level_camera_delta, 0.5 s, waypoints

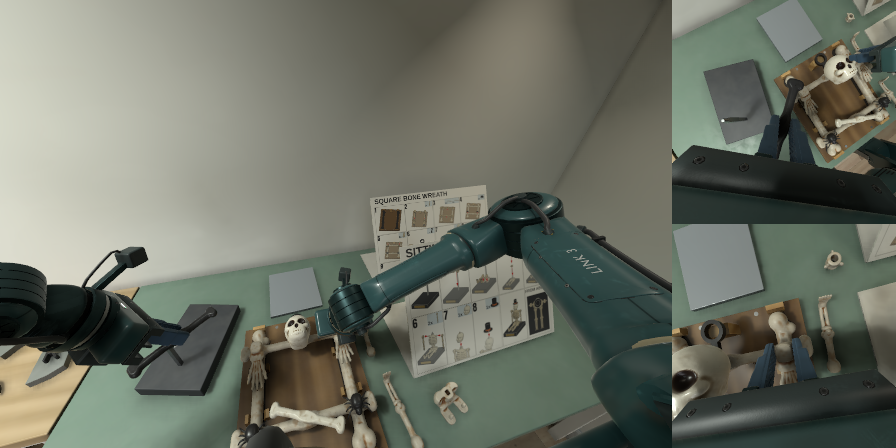R 5 505 318, -9 91 41, 97 0 23, 24. L -271 363 214, 24 89 39, 86 -1 -51, 15. Base. Camera 573, 0 55 84, 100 0 0

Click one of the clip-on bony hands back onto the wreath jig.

R500504498500500500515 L500500499501499500485 B499499500
